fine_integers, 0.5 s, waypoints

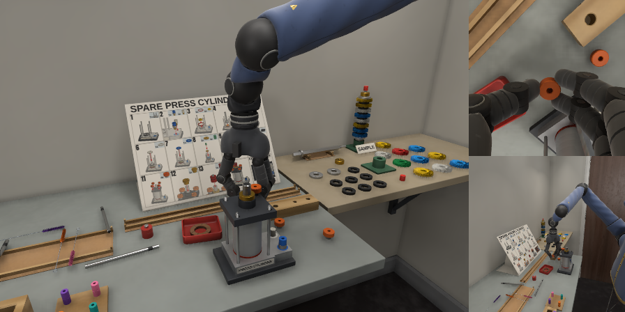R 631 45 879, 0 0 -100, -74 -67 0, 13, tips 0 -18 176, 15 18 178, -15 16 178. Base. Camera 56 308 1234, 86 -36 -36, -39 -92 -2
63114,4548,87899,-28740,12663,-37,1305,0,-1831,17643,1517,1807,17816,-1517,1642,17796,0,0,0

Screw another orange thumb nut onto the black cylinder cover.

60264,6348,100136,-29092,12095,-2,0,0,-381,17044,1517,556,17419,-1517,587,17395,-1,-1,2
